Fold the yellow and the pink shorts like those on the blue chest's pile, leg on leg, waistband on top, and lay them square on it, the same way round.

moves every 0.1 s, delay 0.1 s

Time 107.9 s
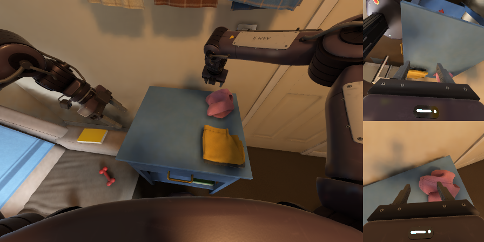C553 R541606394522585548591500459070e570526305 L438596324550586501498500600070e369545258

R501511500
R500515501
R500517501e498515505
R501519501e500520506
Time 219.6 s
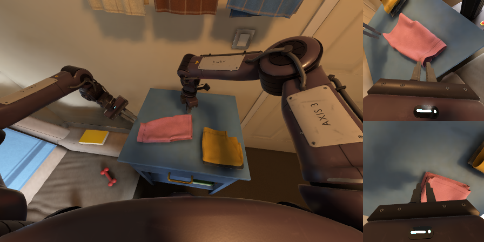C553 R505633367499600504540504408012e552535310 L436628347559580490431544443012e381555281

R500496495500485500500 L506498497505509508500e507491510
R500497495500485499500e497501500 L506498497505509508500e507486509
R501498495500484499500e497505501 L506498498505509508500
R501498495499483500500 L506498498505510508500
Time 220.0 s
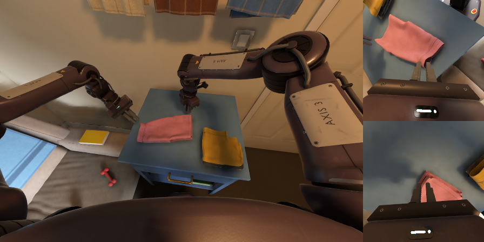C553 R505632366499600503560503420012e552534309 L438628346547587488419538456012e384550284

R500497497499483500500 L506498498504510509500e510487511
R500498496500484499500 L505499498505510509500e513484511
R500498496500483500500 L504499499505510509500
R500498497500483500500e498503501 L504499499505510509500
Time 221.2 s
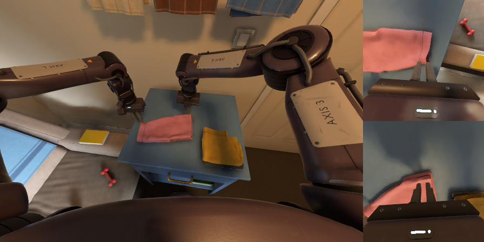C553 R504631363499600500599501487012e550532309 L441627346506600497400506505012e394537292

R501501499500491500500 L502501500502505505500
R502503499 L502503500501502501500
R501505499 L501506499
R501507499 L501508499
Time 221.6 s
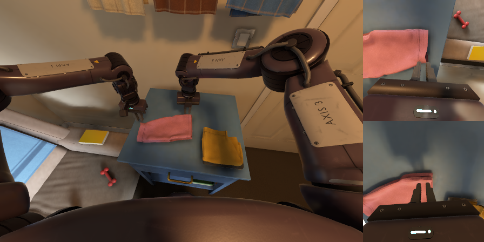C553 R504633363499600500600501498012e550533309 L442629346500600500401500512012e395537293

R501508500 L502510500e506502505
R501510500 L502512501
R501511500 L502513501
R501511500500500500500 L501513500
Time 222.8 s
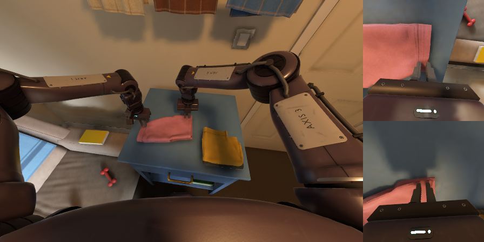C553 R504645365500600500600500498012e548543311 L442644348500600500401500512012e399543297

hold
hold
hold
R501501499 L501501499
R501502499 L501503499
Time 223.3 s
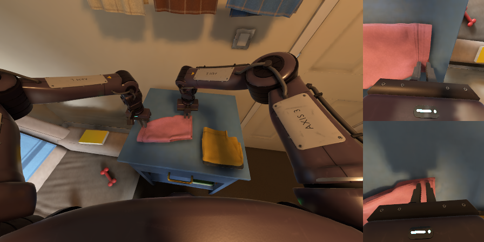C553 R504645365500600500600500498012e548544311 L442645348500600500401500512012e399543297

R501503498 L501504499
R502503498 L500504499
L500504499
R501502499
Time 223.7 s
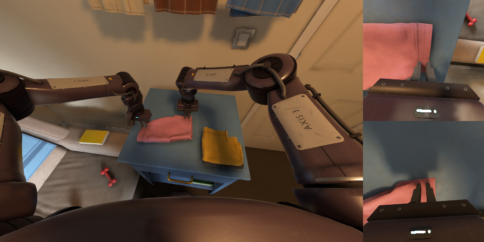C553 R504646365500600500600500498012e548544311 L442646349500600500401500512012e399544297

R501503499 L501503499
L500504499
R501503499
hold
R501504499
hold
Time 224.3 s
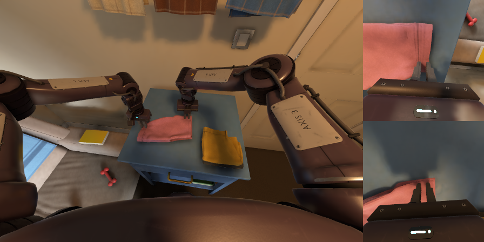C553 R504646366500600500600500497012e547545312 L442646349501600500401500512012e399545298

hold
hold
Re501513501
Re502517501
Re502516501
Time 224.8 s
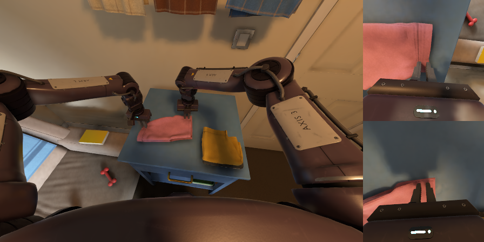C553 R504647366500600500600500498012e548548312 L442647349501600500401500512012e399545298

R501503499e501514500 L501503499
R501498498e500509500 L501498498
R501493498e499502501 L501492497500500501500e501497499
R500488498e498495500 L502487496e500497498
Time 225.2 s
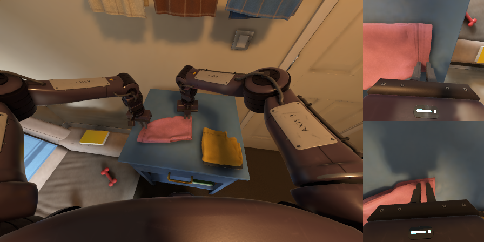C553 R504647365500600500600500498012e550552311 L443646348500600500401500512012e399545297

R499483497500500500500 L502482495
R499480498 L503479495
R499484496 L505483494
R498488497 L506486495
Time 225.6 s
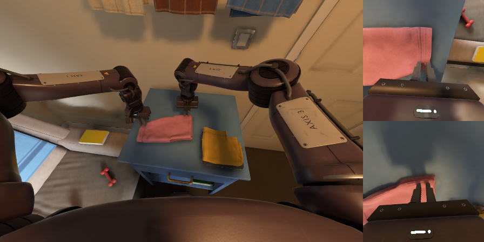C553 R503638365500600500600500498012e551546311 L444637346500600500401500512012e398540296

R497491498 L506490495
R496494497 L507495494501500500500
R495496497500501499500 L510498494502499500500
R493498496 L513499493503499500500
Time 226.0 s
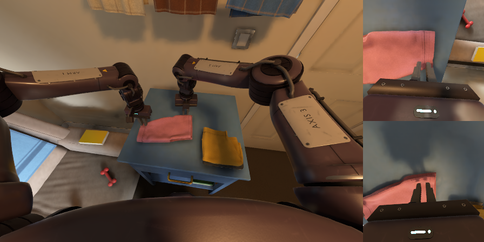C553 R501636364500600500600500497012e549545311 L447635344500600502401500511012e397539295

R492498496500500500500 L515499492504499500500
R491499496e489498499 L518500492504499500500
R490499496e486495498 L521500492503499500500
R489498495e485498498 L524499491503499500500
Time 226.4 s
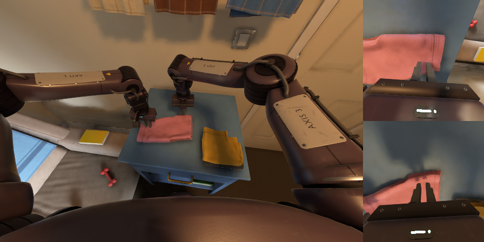C553 R497635363501600500600499497012e545543311 L454635341500600507400499510012e399540296

R488498495e487504499 L525499490503499499500
R487499495e486506499 L526499490503499499500
R487500495e484504498 L527500490503500500500
R487499496 L527500491503500500500
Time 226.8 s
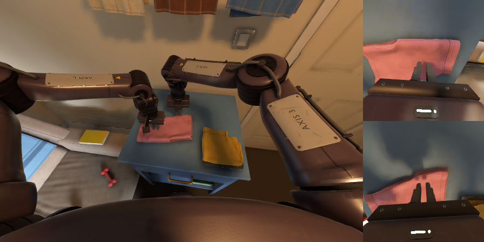C553 R490635361501600499600499497012e540544310 L467635337500599512400499509012e404540299

R487498496 L527499491503499500500
R487499495 L526499491503499500500e519499509
R489499495500501500500 L524499491e518498508
R490499496 L522499493502499499500
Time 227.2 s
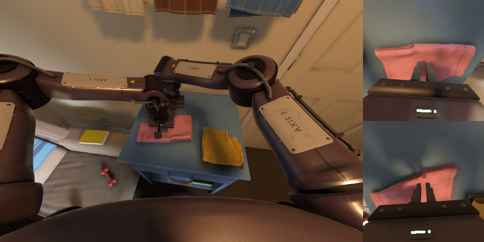C553 R484635360501600500600499496012e535545309 L476635334500599515400499508012e411540303

R492500496 L518499494
R496500497 L509499496501500500500
hold
hold
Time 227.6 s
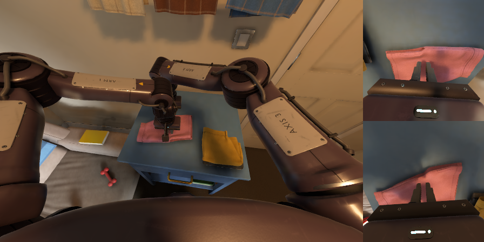C553 R482635360501600499600499496012e532545309 L481635333501599517400499507012e414540304

hold
L501500498
R501499498500500500540 L501500498500500500540
R501500498500500500540 L501500499500500500540
R501500498500500501540 L501500499500500500540
R501501498501500501540 L501501498500500500540
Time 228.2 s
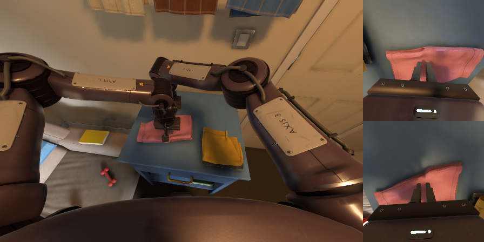C553 R482635360501600499600499496012e532545309 L481635333501599517400500507012e414540304

R501501498501500500540 L501501498500500500540
R501502497500499500532 L501502498500500500537
R501504498 L500504499
R501505498 L501505499
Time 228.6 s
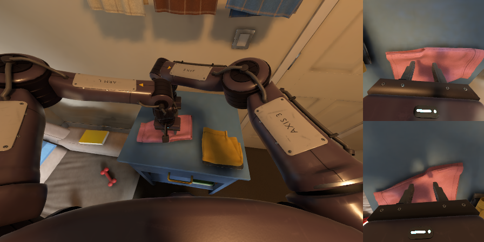C553 R482636359500600500600500497052e533546309 L481636332501599517400500507052e414541304

R501506498 L501505499
R501508498 L501507499
R501510499 L501510499
R501511499 L500511499
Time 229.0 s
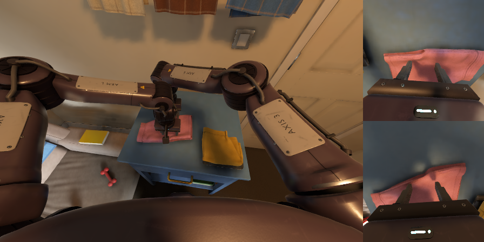C553 R482640359500600500600500497061e532548309 L481640332501599517400500507060e415543305

R501511498 L500511499
R501510498 L501510499
R501509498 L501508498
R501505498 L501504499
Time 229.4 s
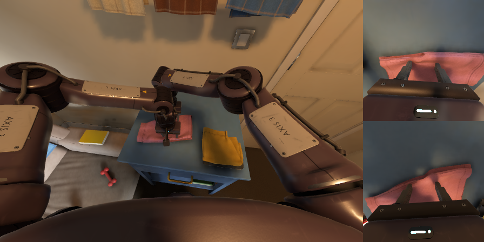C553 R482645359500600500600500497061e531551309 L481644332501599517400500507060e415546305

hold
hold
L500499499
R501500499 L500500499
R501501499 L500501499
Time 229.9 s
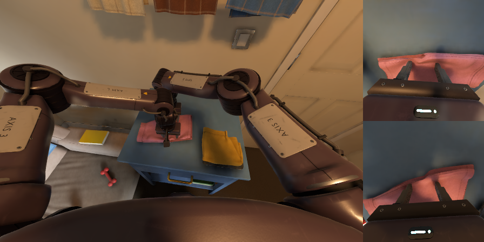C553 R482646359500600500600500497061e531551309 L481645332501599517400500507060e415546305

L500502499
hold
R501501498 L501501499
hold
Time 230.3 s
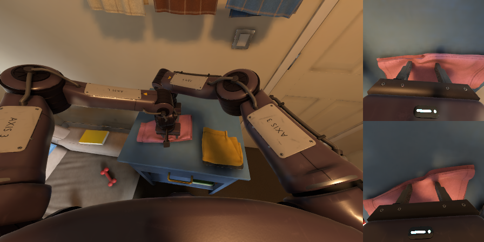C553 R481646359500600500600500497061e531552309 L481646332501599517400500507060e415547305

R501501499 L501501499
R501501499
R501502498 L500502499
hold
hold
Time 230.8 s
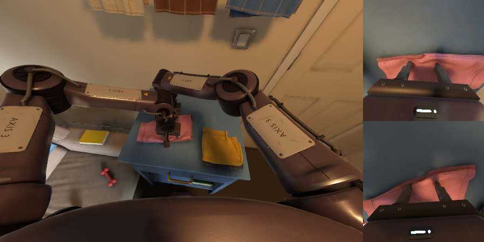C553 R482647360500600500600500497061e531552309 L481646332501599517400500507060e415547306

hold
R501502498500500500490 L500501499500500500490
R501502498500500500490 L500501499500500500490
R501502498500500500490 L501502499500501500490
hold
R501502498500500500490 L500501499500500500490
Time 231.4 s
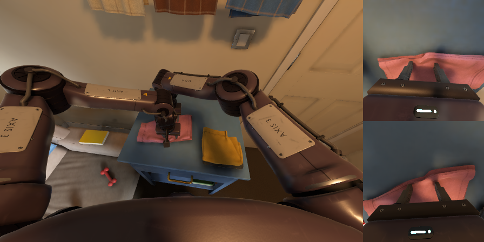C553 R481647360500600500600500497051e531552309 L481646333501599517400500508051e415547306

R502503499500500500490 L500502499500500500490
R502502499500500500490 L500502499500500500490
R501502498500500500490 L501502499500500500490
R501503498500500500490 L501502499500500500490
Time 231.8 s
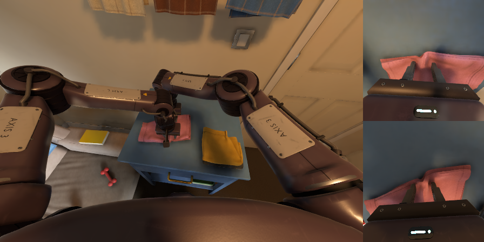C553 R482647360500600500600500497033e531552309 L481646333502599517400500507032e415547306

R501503498500500500490 L501502499500500500490
R502502498500500500490 L500503499500500500490
R502502498500500500490 L500503499500500500490
R501503498500500500490 L500503499500500500490
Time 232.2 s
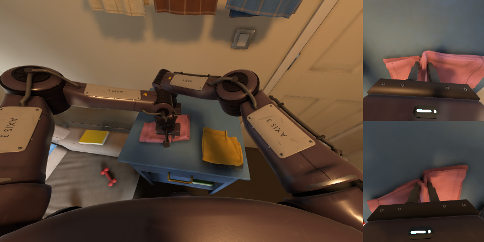C553 R482646360500600501600500497016e531552309 L481646333502598517400500507014e415547306

R501503498500500500492 L500503499500500501493
R502503499500500500493 L500503499500500501493
R502503499500500500494 L500503499500500500493
R502503498500500500494
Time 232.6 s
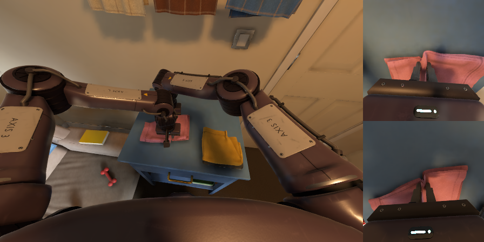C553 R481646360500600501600500497011e531552309 L481646333501598517400500507014e415547306

R502503499500500500495
L500503499500500500495
L500503499500500500495
L500503499500500501495
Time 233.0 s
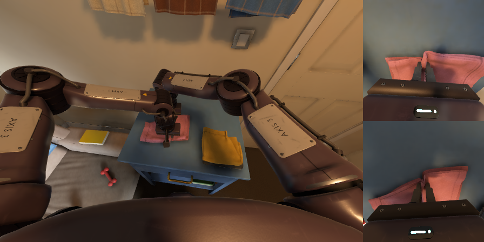C553 R481646360499600501600501497011e532552309 L481646333502598518400501507009e415547306

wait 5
R501504498
hold
R502503499
hold
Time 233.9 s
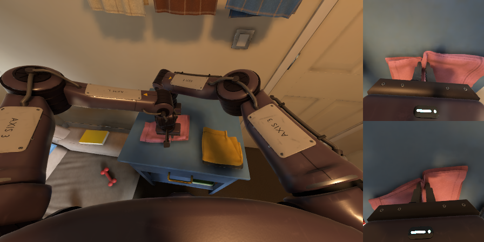C553 R481646360499600501600501497011e532552309 L481646333501598518400500507009e415547306

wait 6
R501504498
hold
hold
R502503499 L500502499
R502500499 L500499499
R502495499e496496499 L500494499e500493500
R501487498e496488499 L500486499e500486500
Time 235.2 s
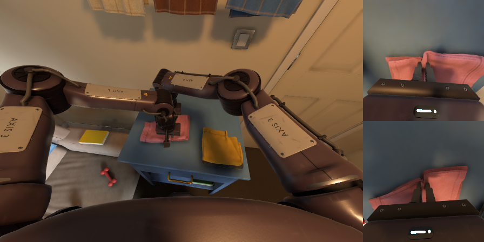C553 R482647359500600500600500497010e532552309 L481647332501598517400500507008e415547305

R501480498500501500500e496482499 L501479498e500480500
R502475498e497480499 L501475498500500500500e500479500
R501473498e498479499 L501474498e500478500
R501478498e497482499 L501478499e500481500
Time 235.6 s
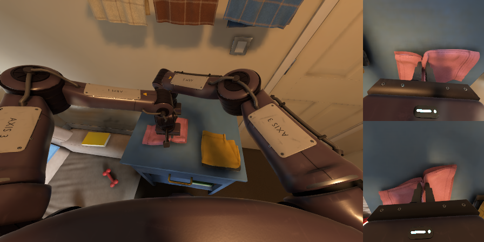C553 R482645359500600500600500496009e532551309 L481645332501598517400500507008e415547305

R501482498e496484499 L501481499e501482500
R501482499e496485499 L500482499e501483500
R501483499e496487499 L500484498e500485500
R502484498e496488499 L501485499e500486500
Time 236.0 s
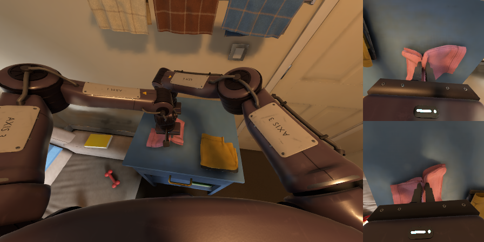C553 R481645359500600500600500496009e532551309 L481645332501599517400500507008e415546305

R502482498e496485499 L501482499e501483501
R501478499e496481499 L501478499e501479501
R501478498e496481499 L501477498e501480500
R501479498e497482499 L501479498e500480501
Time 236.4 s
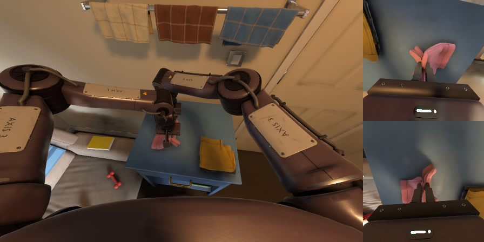C553 R482646359500600500600500496009e532551309 L481645332501598517400500507008e415547305

R502480498e496483499 L501480499e501481500
R502479498e496482499 L501480499e501481500
R501477498e496480499 L501477499e500479500
R501477498e496481499 L500477498e500479500
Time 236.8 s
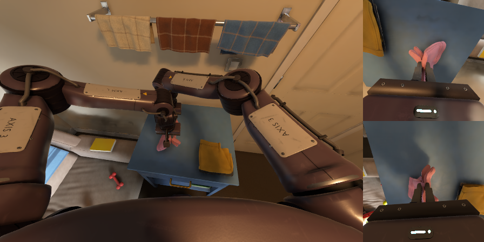C553 R482646359500600500600500496009e532551309 L481645332501599517400500507008e415547305

R501480498e495482499 L500479498e501479500
R502484498e495485499 L501484499e502483501
R501489499e494491498 L501489499e502488501
R502495499 L501495499
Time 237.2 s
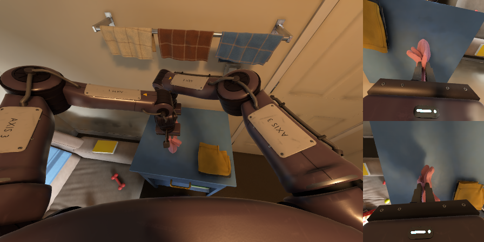C553 R481647359500600500600500496009e531553309 L481647332501599517400500507008e415548305

hold
hold
hold
R501498498
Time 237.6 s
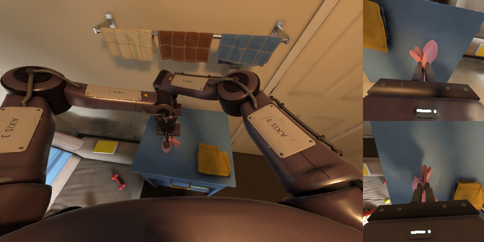C553 R482647359500600500600500496009e532552308 L481647332501599517400500507008e415548305

hold
hold
hold
R502499498 L501498499500501500500
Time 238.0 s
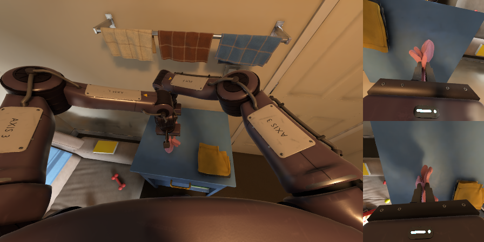C553 R482647359500600500600500496009e532552308 L481647332501599517400500507008e415548305

R506497498501502500500 L503496499500503500500
R509494497501504500500 L505495498501505500500
R512492497501506501500 L507493498501506500500
R514491497500507500500 L507492498500507500500
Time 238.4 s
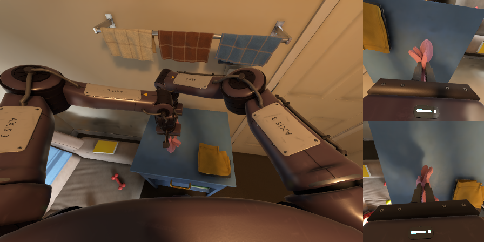C553 R485646359500600501600501491009e537551310 L483645332503598518401500514008e416547305

R514491497500508500500 L507492498500508500500
R514492497500509500500 L506491498500509500500
R516491497500509500500 L507491499500509500500
R517490496500509500500 L507491499500509500500
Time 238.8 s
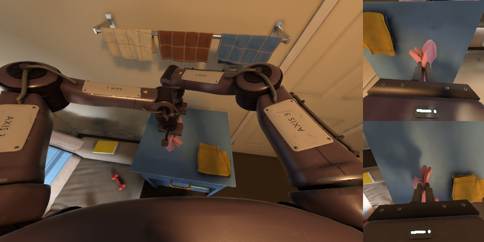C553 R492641358500600501597500476009e544549311 L486641332505598517404500528009e416544305

R517490496500510500500 L508490499500510500500
R518490496500510500500e514491500 L509490499500511500500
R519491496500511500500e514488499 L509490499500511500500
R519491496500511500500 L509490499500511500500e507493501
